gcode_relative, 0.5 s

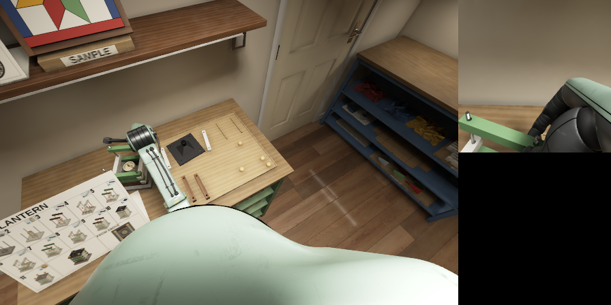R 685 202 166, 11 42 -90, 97 -23 1, 3, tips 20 41 149, 21 72 150, 8 54 76, -14 51 68. Base. Camera 97 -23 840, 52 -18 -83, -33 -95 0

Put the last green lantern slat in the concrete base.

G91 G1 X1.0 Y1.0 Z-41.3 A0.0 B0.0 C0.5 S0.0
